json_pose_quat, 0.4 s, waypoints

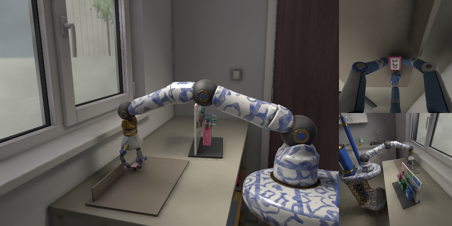R 693 -35 889, 1 -22 -98, 89 -44 11, 39, tips 0 -28 147, 24 14 146, -24 13 146. Base. Camera 174 983 1351, 32 -92 -21, -95 -33 -2
{"arm": {"position": [0.693, -0.035, 0.889], "rotation": [0.099, 0.848, 0.518, -0.052], "gripper": 0.039, "thumb": [0.000, -0.028, 0.147], "index": [0.024, 0.014, 0.146], "middle": [-0.024, 0.013, 0.146]}, "base": [0.000, 0.000, 0.000]}

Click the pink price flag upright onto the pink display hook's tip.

{"arm": {"position": [0.693, -0.034, 0.889], "gripper": 0.029, "thumb": [0.000, -0.021, 0.147], "index": [0.016, 0.010, 0.146]}}
